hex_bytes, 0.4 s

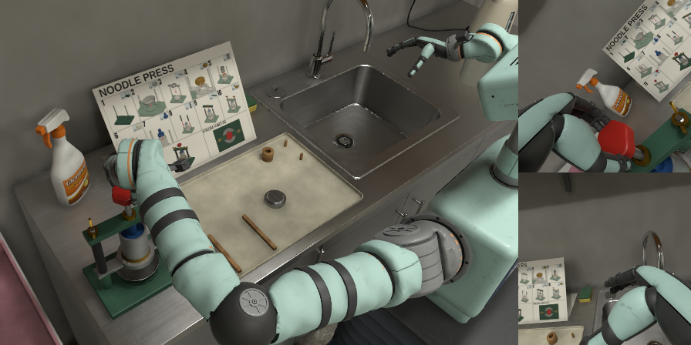R 410 652 1064, -76 60 -26, -35 -3 94, 81, tips 13 -10 103, 18 89 104, 3 90 105. L -203 708 635, -5 100 7, 64 9 -76, 44, tips 15 -9 105, 18 -65 106, 3 -66 105. Base. Camera 996, 6 71 70, 100 -8 0

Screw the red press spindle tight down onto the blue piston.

8097E27F97FB7FE7FA0008008008008008008008008008006F06827E397680279161B7F888F80080A78B8017FF7AE801800800800
